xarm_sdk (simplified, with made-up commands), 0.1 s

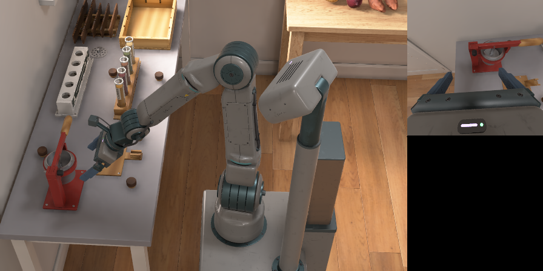R 503 -105 215, 68 -2 -73, -2 -100 0, 110. Base. Camera 109 1110 1598, 3 -69 -72, -100 -4 -1
arm.set_servo_cartesian([503.4, -105.3, 214.6, 179.7, -42.7, -1.1])
arm.set_gripper_position(850)
base.move(0.0, 0.0, 0.0)

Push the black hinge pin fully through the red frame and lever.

arm.set_servo_cartesian([497.6, -105.8, 218.9, 180.0, -45.1, -1.3])
base.move(0.1, 0.0, 0.0)
